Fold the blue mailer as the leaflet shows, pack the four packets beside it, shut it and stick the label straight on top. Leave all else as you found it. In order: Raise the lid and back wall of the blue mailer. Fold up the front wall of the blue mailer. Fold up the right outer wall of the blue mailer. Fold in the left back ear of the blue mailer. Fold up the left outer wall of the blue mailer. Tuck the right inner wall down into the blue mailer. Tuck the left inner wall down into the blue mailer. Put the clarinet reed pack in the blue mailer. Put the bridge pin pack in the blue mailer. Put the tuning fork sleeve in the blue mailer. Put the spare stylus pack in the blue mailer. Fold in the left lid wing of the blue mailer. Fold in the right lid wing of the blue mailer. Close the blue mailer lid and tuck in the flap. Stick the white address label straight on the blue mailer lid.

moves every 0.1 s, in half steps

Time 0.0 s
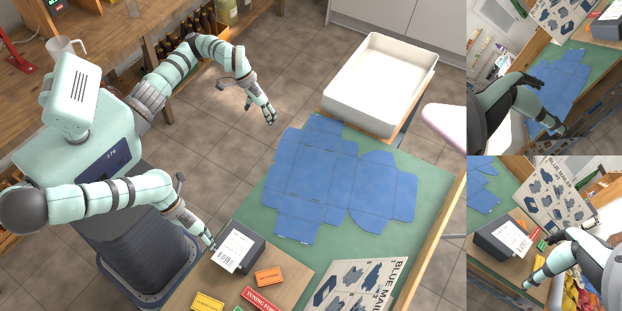C555 R467746353500600500578500437081t513490603i518589604m503590605e395663331 L511742454500600500422500563081t513510603i518411604m503410605e457728526

R496498499 L496496499
R498504500e505514491 L498504500
R498520498e511536477 L498518498e496506499
R498532498e513552470 L498530498e494514501
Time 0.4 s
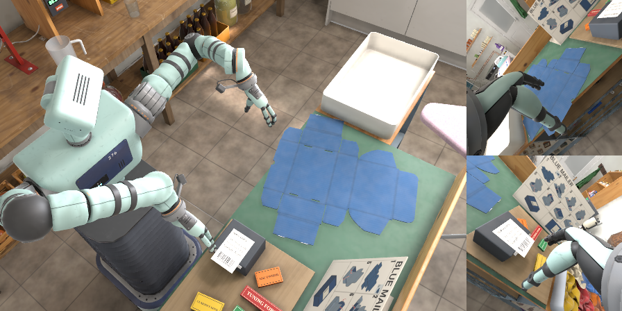C555 R467750353500600500578500437081t513490603i518589604m503590605e396667329 L511745454500600500422500563081t513510603i518411604m503410605e456728526

R498532498e510552471 L498530498e496524499
R498518500e507540479 L498518500e496518499
R495500503e502520486 L493502503e494502501
hold
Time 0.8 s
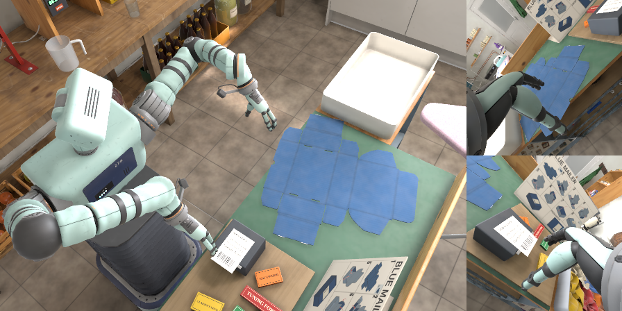C555 R467753353500600500578500437081t513490603i518589604m503590605e397675324 L511749454500600500422500563081t513510603i518411604m503410605e455732526

hold
R496498499
hold
B500501500
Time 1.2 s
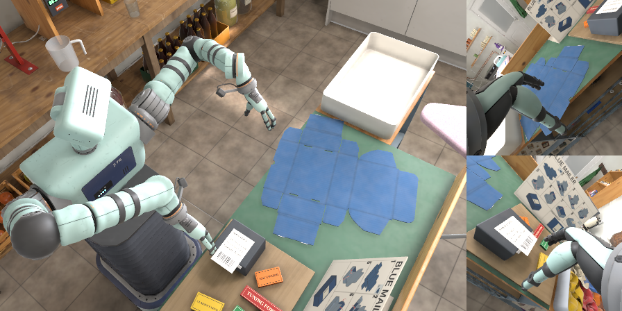C555 R467753353500600500578500437081t513490603i518589604m503590605e397675324 L511749454500600500422500563081t513510603i518411604m503411605e455731526

B499506500
B498514501
B497522502
B496530502
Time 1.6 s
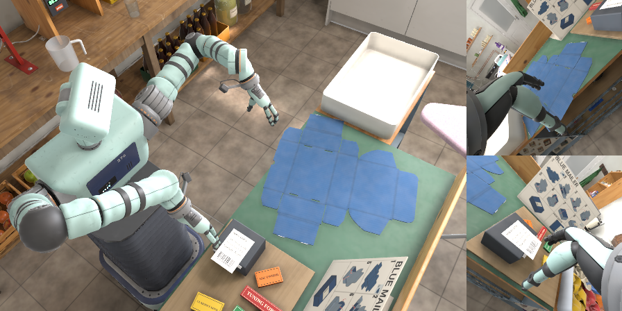C555 R470753359500600500578500438081t513490603i518589604m503590605e400675329 L514749460500600500422500562081t513510603i518411604m503411605e457732531

L503500507 B494538502
B493546503
B493552504
B492557504
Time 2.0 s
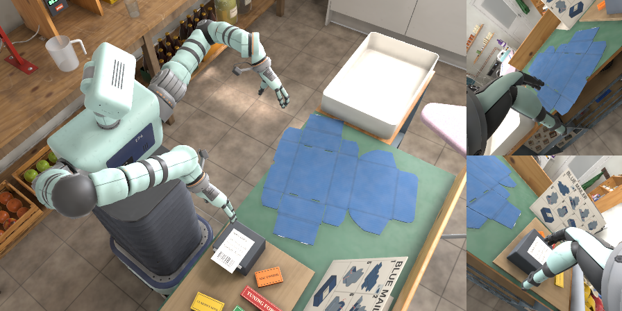C555 R482753379500600500579500438081t513490603i518589604m503590605e411675346 L525749480500600500421500562081t513510603i518411604m503411605e466731549

B491561504
B491564504
B490566504
B490568505
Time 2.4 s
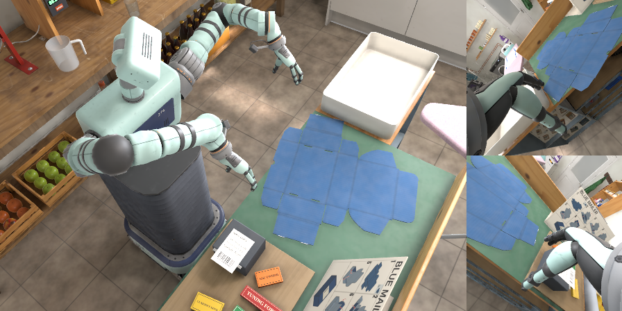C555 R497753405500600500579500439081t513490603i518589604m503590605e426675371 L539749508500600500420500561081t513510603i518411604m503410605e479731575

B490568505
B491567504
B491564504
B491561504
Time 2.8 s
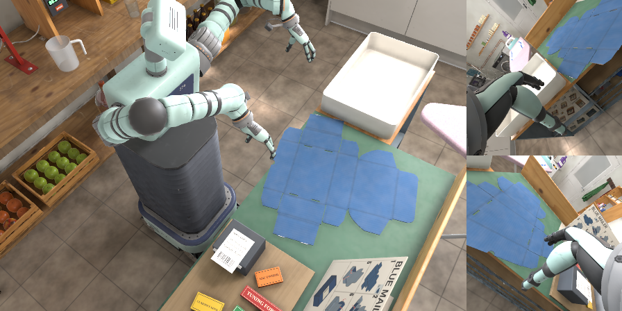C555 R513753433500600500580500440081t513490603i518589604m503590605e442675398 L553749536500600500420500560081t513510603i518411604m503411605e492731602

B492557504
B493551504
B493545503
B494538502
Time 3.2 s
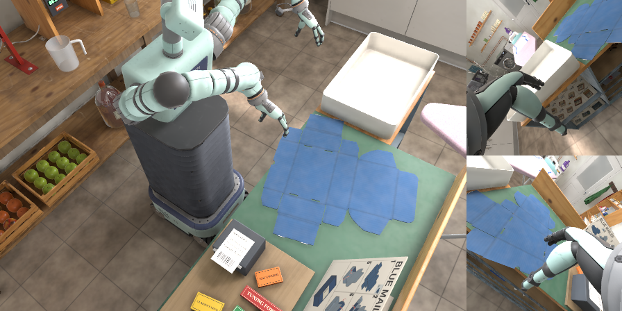C555 R524753453500600500581500441081t513490603i518589604m503590605e454675418 L563749556500600500419500559081t513510603i518411604m503410605e502731623

B496530502
B497522502
B498514501
hold
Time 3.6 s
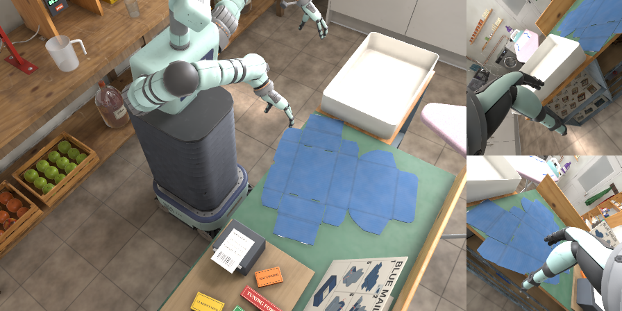C555 R528753461500600500581500442081t513490603i518589604m503590605e459675428 L567749565500600500419500558081t513510603i518411604m503411605e507731633

hold
hold
hold
hold
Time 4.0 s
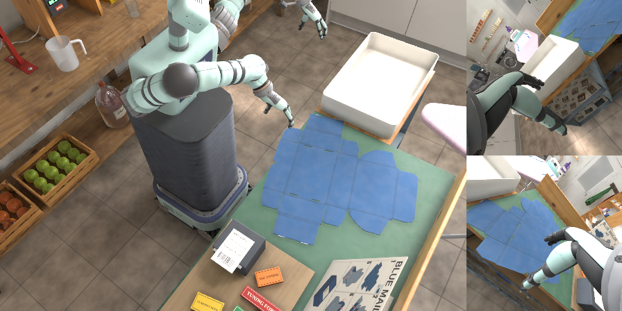C555 R528753460500600500581500442081t513490603i518589604m503590605e460675428 L566749564500600500419500558081t513510603i518411604m503411605e507731633

hold
hold
hold
hold
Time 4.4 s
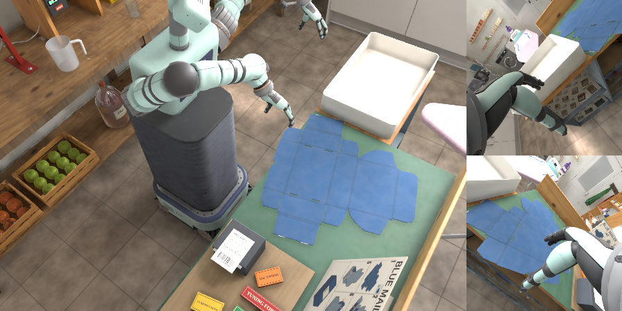C555 R528753461500600500581500442081t513490603i518589604m503590605e460675428 L566749564500600500419500558081t513510603i518411604m503410605e507731633

R496498499
R495500507506502501500
R492506515516504504500
R488512525525508508500
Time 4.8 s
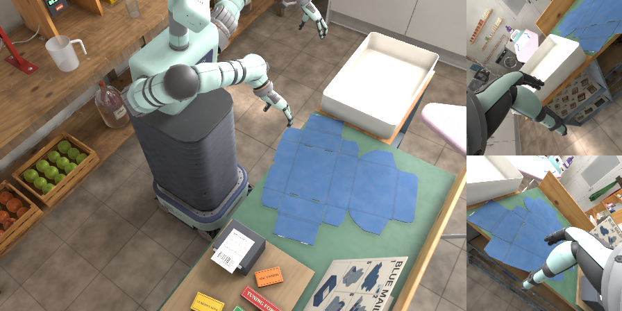C555 R527755463498600508580507440081t513490603i518589604m503590605e460676427 L566749564500600500419500558081t513510603i518411604m503410605e507731633

R485516534535514509500e509520483
R481516546545518513500e509526479
R477512557554520516500e509536469
R476506567565526522500e508546461
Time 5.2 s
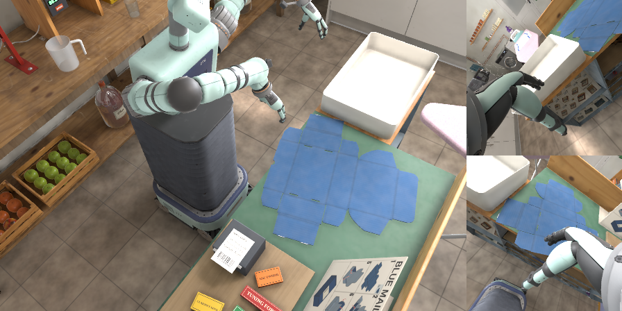C555 R523758476491589544568538437081t513490603i518589604m503590605e462682422 L566749564500600500419500558081t513510603i518411604m503411605e507731633

R477492571573532525500e505550456
R481474572581538528500e503558454
R488454569590542534500e500568449
R497434558595548541500e496578447
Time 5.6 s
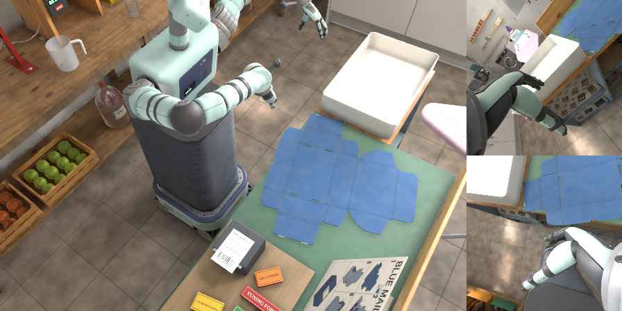C555 R520750493496544590536585460081t513490603i518589604m503590605e462694412 L566749564500600500419500558081t513510603i518411604m503410605e507731633

R510416540600552547500e488580446
R524400514605556552500e482588447
R537388479609560557500e472590447
R549388441612560563500e467592453
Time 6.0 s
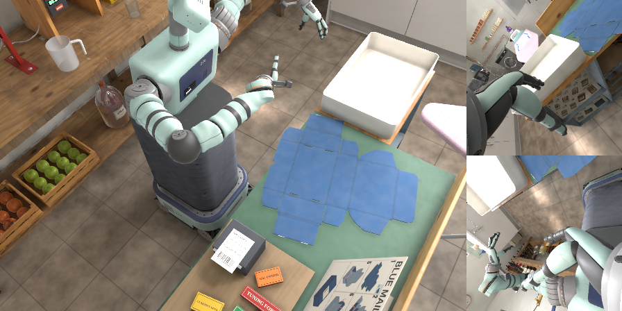C555 R529725494536474590493595530081t513490603i518589604m503590605e458710401 L566749564500600500419500558081t513510603i518411604m503410605e506731633

R557398401615558568500e460598456
R561416362619554572500e451598460
R560442329620552575500e444596467
R554472304621552573500e437590472
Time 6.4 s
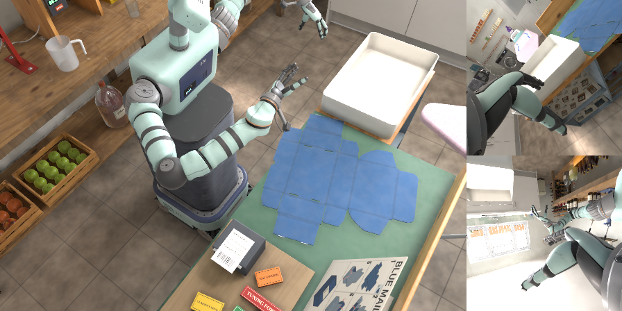C555 R544709459586456527483526595081t513490603i518589604m503590605e447729393 L566749564500600500419500558081t513510603i518411604m503410605e506731633

R549502281619558572500
R543532284606564573500
R529550318590562572500
R511560358580556571500e482514497
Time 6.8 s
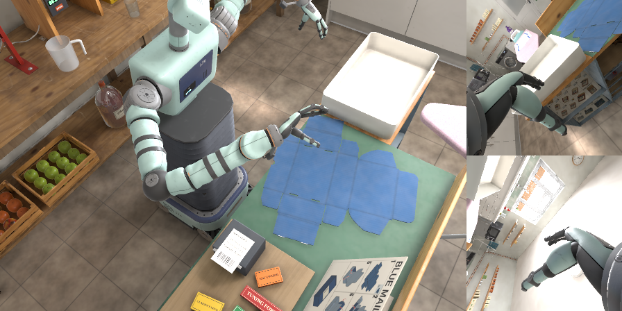C555 R553719415594512468534457584081t513490603i518589604m503590605e436739389 L566749564500600500419500558081t513510603i518411604m503411605e506732633

R493564388575552568500e490508499
R473568409569548565500e492502499
R457568425565544562500e492500499
R444564443560540560500e492496497
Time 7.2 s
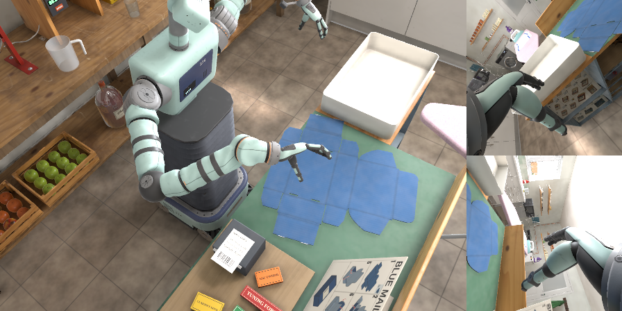C555 R546736396561571463579452539081t513490603i518589604m503590605e433739388 L566749564500600500419500558081t513510603i518411604m503411605e506731633

R435556460554538557500e492492497
R431546471547534552500e494492497
R430534481541530549500e494492499
R433528488534526544500e496494499
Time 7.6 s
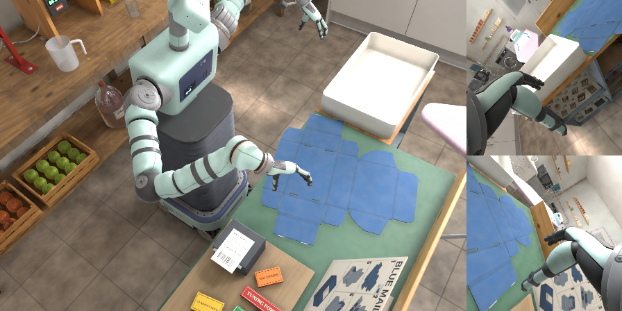C555 R530747390522596482598479504081t513490603i518589604m503590605e431738388 L566749564500600500419500558081t513510603i518411604m503411605e506732633

R437520490527522538500e496492499
R442514493523518534500e498492498
R448508496518514529500e500498500
R456504497513510524500e502498500
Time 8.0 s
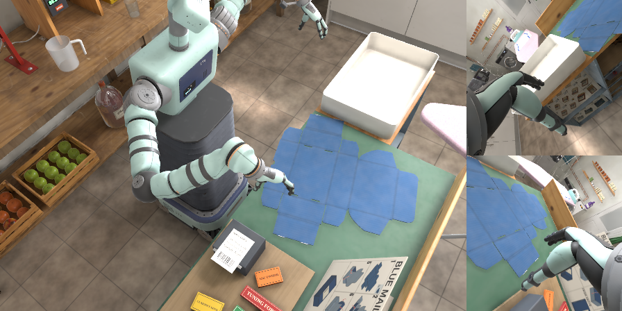C555 R518751390498600497600502491081t513490603i518589604m503590605e429737387 L566749564500600500419500558081t513510603i518411604m503410605e506731633

R466500497509508520500e502494500
R474500498506506515500e504498501
R482496499505504509500e504498501
hold
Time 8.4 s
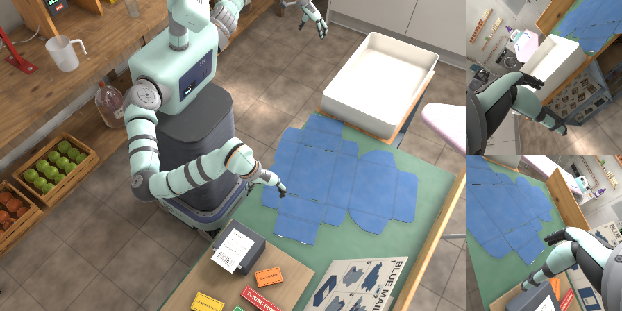C555 R513751389488599502598512487081t513490603i518589604m503590605e429737387 L566749564500600500419500558081t513510603i518411604m503411605e506731633

hold
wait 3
R494496501
hold
hold
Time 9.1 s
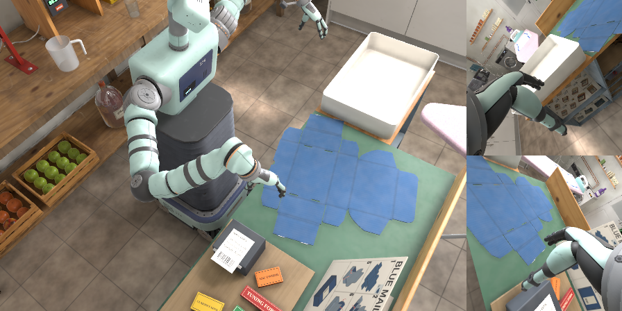C555 R512751390488599502598512487081t513490603i518589604m503590605e429736387 L566749564500600500419500558081t513510603i518411604m503410605e506731633

R498496500
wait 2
L498498500
L496502499497498504500e509510495
L497508495495494507500e510522498
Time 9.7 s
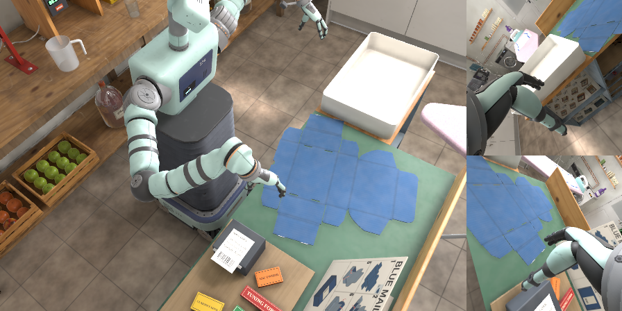C555 R513751389488599502598512487081t513490603i518589604m503590605e429736387 L566749564499600499418499558081t513510603i518411604m503411605e507732633

L497514491493492509500e515524492
L496520487492492513500e520532491
Re504504501 L493524481489490517500e526544486
L494526471489490519500e536548477
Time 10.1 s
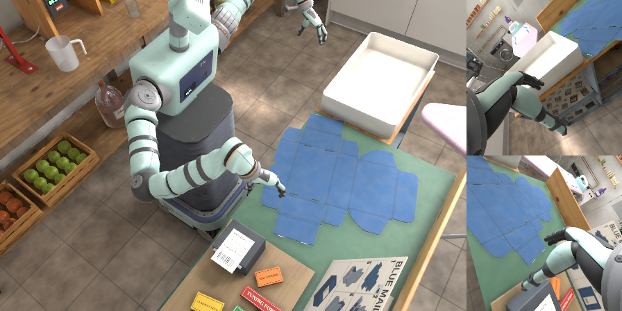C555 R513751389488599502598512487081t513490603i518589604m503590605e429737387 L566754561489599492415495552081t513510603i518411604m503410605e511740631

L494528461489492519500e541550472
L491528450491492521500e550552463
L491526440493494521500e557552454
L491522428493498519500e561552444
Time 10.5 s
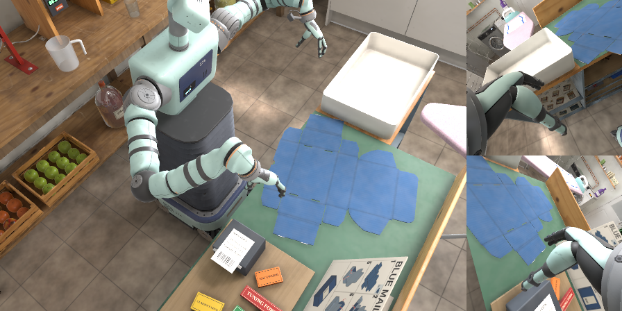C555 R513751390488599502598512487081t513490603i518589604m503590605e429737387 L564761549474595485414484548081t513510603i518411604m503411605e521751623

L488516417495500518500e567542433
L483508410500502514500e572534424
L479500408502504510500e574524414
L478492406505504505500e573512408
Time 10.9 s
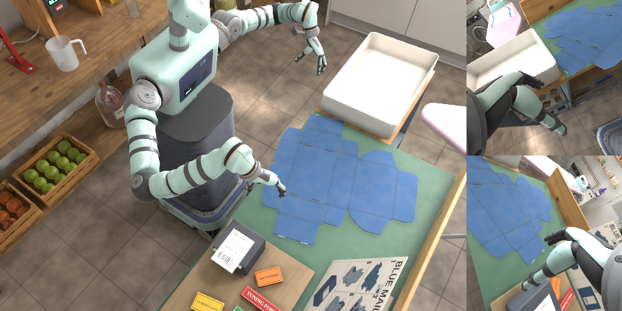C555 R513751389488599502598512487081t513490603i518589604m503590605e429737387 L561764530463592486417474549081t513510603i518411604m503411605e537758607

L474486407508506499500e569500405
L471480411509508495500e563488402
L472474417510508489500e555478405
L473470425510506485500e546468408
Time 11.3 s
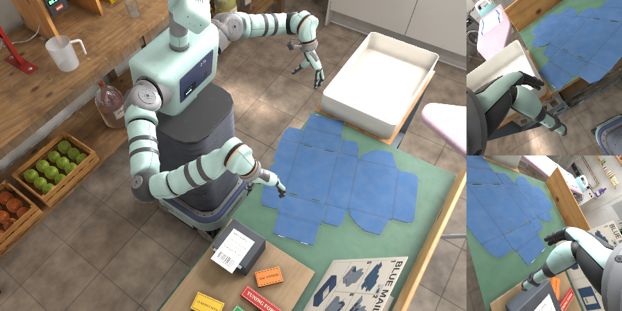C555 R513751389488599502598512487081t513490603i518589604m503590605e429737387 L556761510466594495419472551081t513510603i518411604m503410605e551755586

L473470435509504481500e537464417
L476470444509504481500e529462426
L479470452507504481500e522462435
L481474463505502481500e516466446
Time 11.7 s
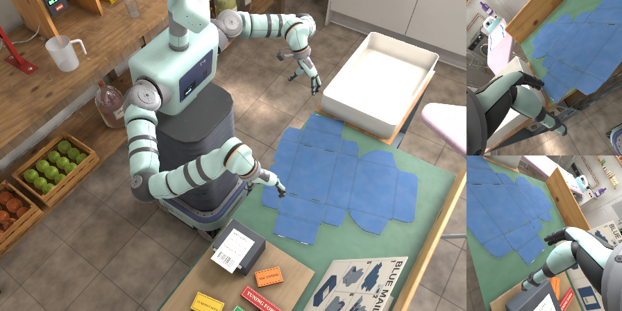C555 R512751389488599502598512487081t513490603i518589604m503590605e429736387 L551755497479598504417480552081t513510603i518411604m503411605e558744570

L486478474502502484500e511472457
L489480480502502488500e507480469
L494486489501500492500
L495492495
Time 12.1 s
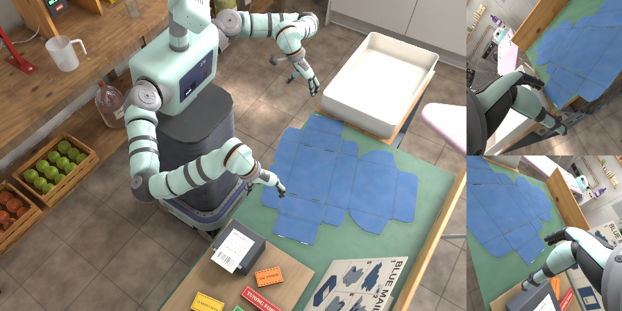C555 R512751389488599502598512487081t513490603i518589604m503590605e429737387 L549751492489599507415487552081t513510603i518411604m503410605e560738563

hold
hold
hold
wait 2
L497494506
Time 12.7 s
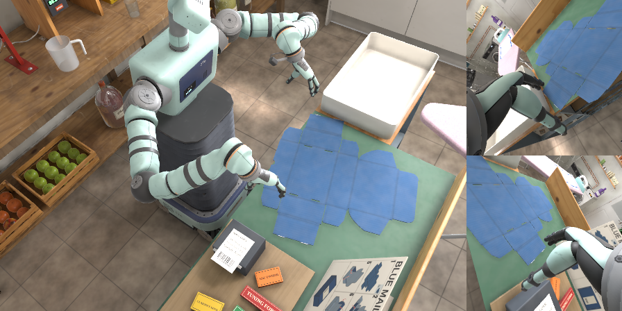C555 R512751389488599502598512487081t513490603i518589604m503590605e429737387 L549751492489599506415487552081t513510603i518411604m503410605e560738563

hold
hold
hold
R531524497500508500500 L530524490500510498500e495550495
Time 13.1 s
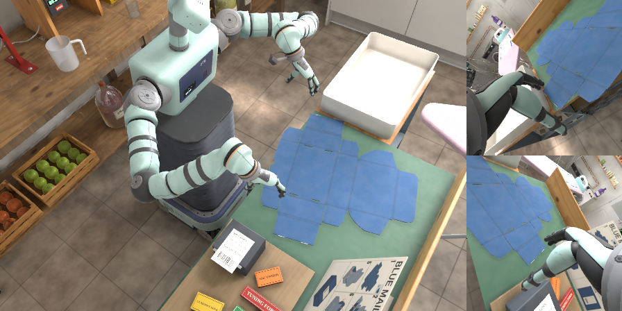C555 R513752389488599502598512486081t513490603i518589604m503590605e429737387 L550751492490599506416488553081t513510603i518411604m503410605e560738563

R564550491498516500500 L562550479498518498500e487588494
R576560489498520500500 L576562477498518498500e481594495
R576560491498520498500 L574560477498518498500e472598482
R574558491499518496500 L572560478498518498500e464602468
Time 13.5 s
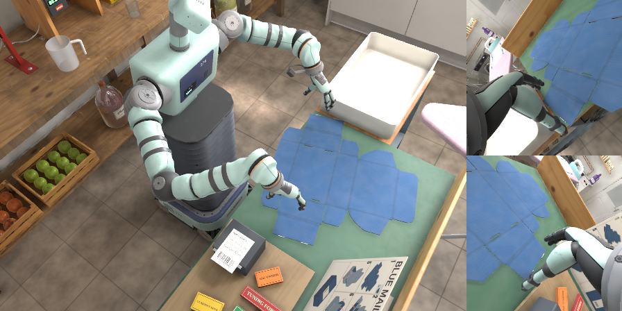C555 R530766386489599504595512472081t513490603i518589604m503590605e441743391 L566765486490599507424488564081t513510603i518411604m503410605e556756561

R572558491499518496500 L570560480499518496500
R572560491496520497500 L570560478497520495500
R568556490496518497500 L566558480497518495500
R541532496496510497500 L542536490499510496500
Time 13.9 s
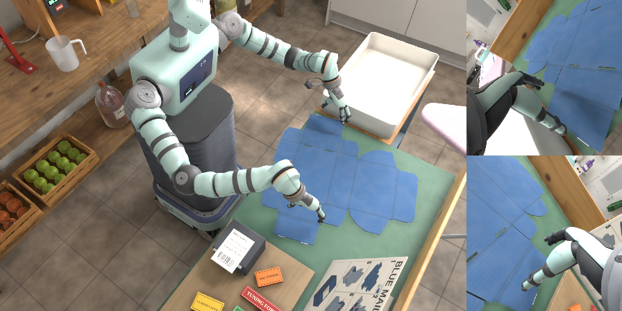C555 R545778384490599505591511460081t513490603i518589604m503590605e455748399 L581778482492599507434489574081t513510603i518411604m503410605e549772555

R512508502 L512510498
hold
hold
L498496500500500498500
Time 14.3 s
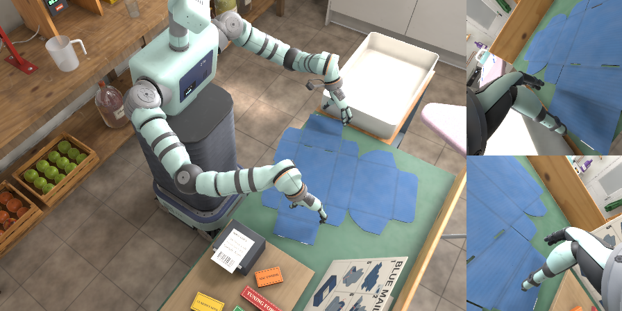C555 R546778384491599503591510459081t513490603i518589604m503590605e457748400 L582779482494600507434491574081t513510603i518411604m503410605e548773554

hold
R502498500
L498496502
hold
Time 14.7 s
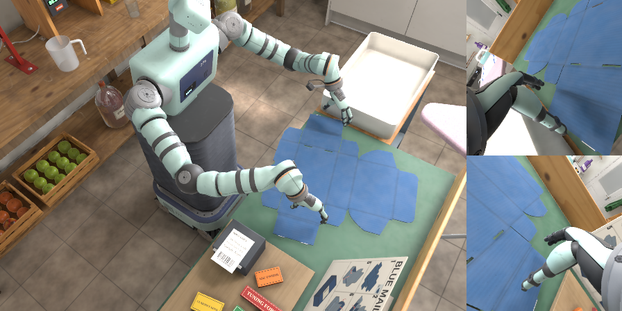C555 R546779384490599503591510459081t513490603i518589604m503590605e457748400 L582779482494600507434491574081t513510603i518411604m503410605e548773554

hold
hold
hold
R506524501 L504522499
R510548498 L510548498
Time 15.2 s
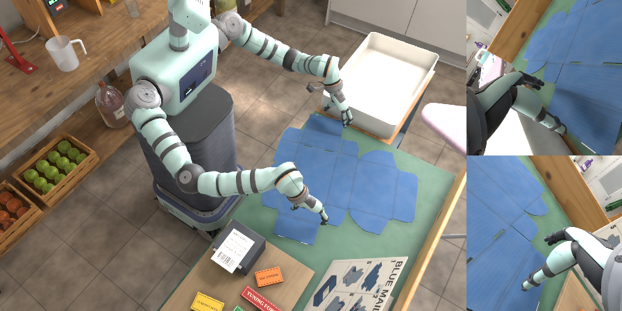C555 R547783384490599503591510459081t513490603i518589604m503590605e458749401 L583783481494600507434491574081t513510603i518411604m503410605e548774554

R509558497 L510558498
R502554500 L504554501
R489532504 L489532504
R476508511 L476506509
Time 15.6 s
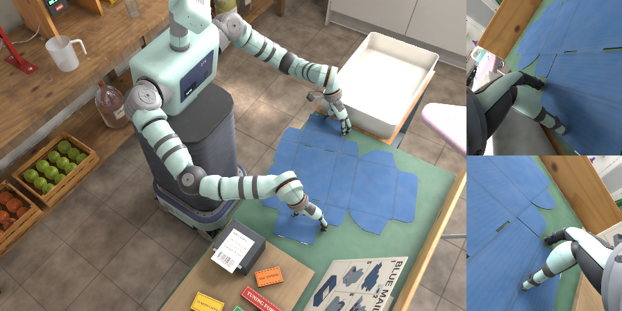C555 R547792384491600503591510459081t513490603i518589604m503591605e457754402 L583792482494600507434491574081t513510603i518411604m503410605e544779556

R470498512 L479496507
R468498511 L487498504e494506497
R463498515m500498500 L491498505e495506495
R455498519 L489496504
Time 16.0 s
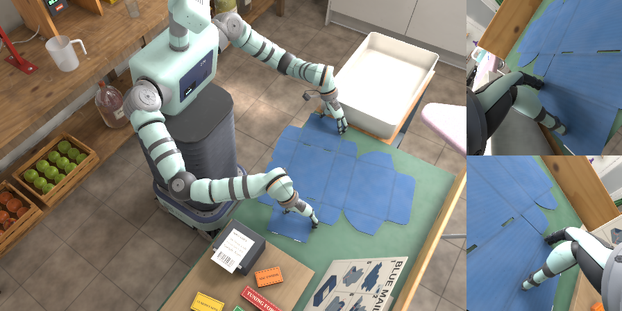C555 R540792387491600503591509459081t513490603i518590604m503590605e450756399 L580792483494600507434491574081t513510603i518410604m503410605e543781557

R448498523 L487496506
R448496523m500498501 L485498506
R448496523 L485498506
R448498524m500499501 L487498506
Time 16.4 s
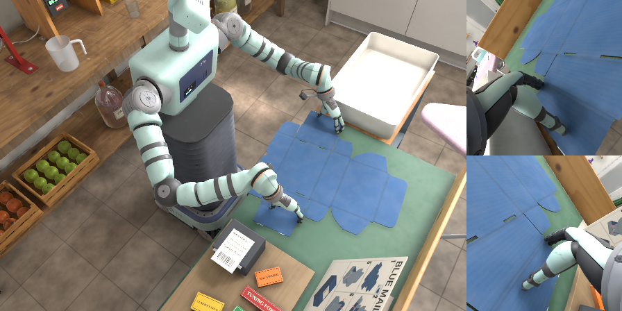C555 R529792392491600503591509459081t513490603i518590604m503590605e439759395 L577792484495600507434491574081t513510603i518411604m503409605e542782558

R447498526 L487498506
R448498524 L485498504
R450498525 L483498504m500502500
R454498525m500499500 L485498504
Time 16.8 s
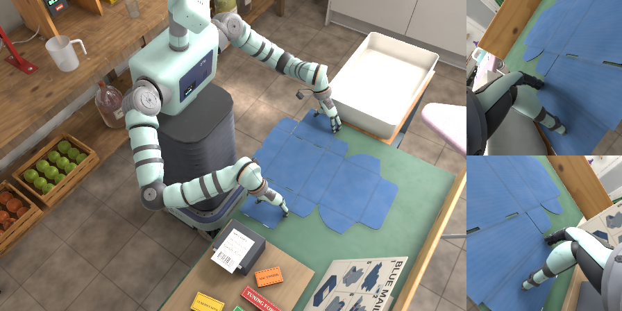C555 R518792397491600503591509459081t513490603i518590604m503590606e429759392 L574792484495600507434491574081t513510603i518411604m503409605e541783559

R458498522 L487498504
R467498517 L490498502m501502501
R476498513 L491498503
R484498510 Lm501502501
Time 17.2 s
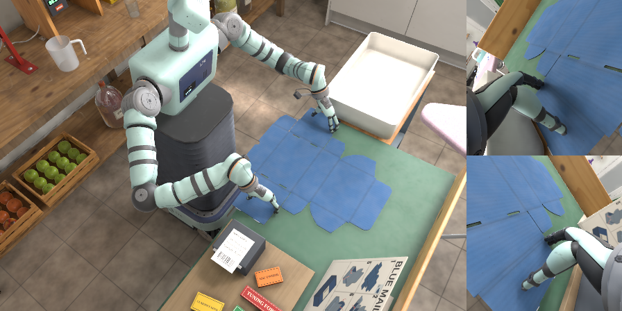C555 R511792400491600503591509459081t513490603i518590604m503590605e423758391 L573792485495600507434491574081t513510603i518411604m503409605e541783560

L496498501
R498496502i500499501m500499500 L498496500m500503501
R502484498 L502486498
R505470495 L505472497
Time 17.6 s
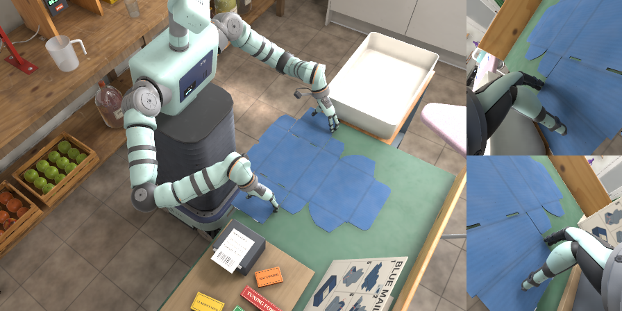C555 R511790400491600503591510459081t513490603i518587605m503589605e422758391 L573790484494600507434491574081t513510603i518411604m503412606e541782560

R507464495 L507464495m501500500
R507466497i500502499m500501500 L507464495m500499500
R504478499 L504478499
L500490502
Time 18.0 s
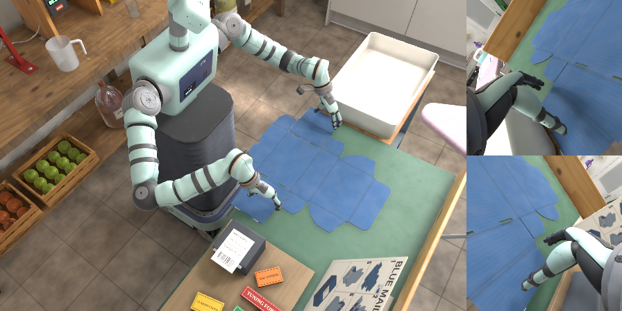C555 R513785399491599503591510459081t513490603i518586605m503590605e425754390 L574785483494600507434491574081t513510603i518411604m504411606e545778558

R498496502
hold
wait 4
R497496504
hold
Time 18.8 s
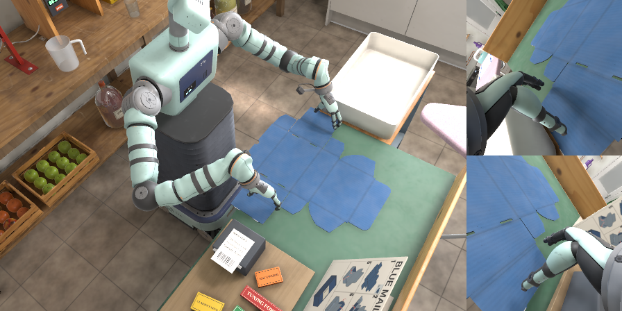C555 R513785399491599503591510459081t513490603i518585605m503590605e424754390 L574785483494600507434491574081t513510603i518411604m504411606e545778558

hold
hold
B496500500
B485501499
B475502497
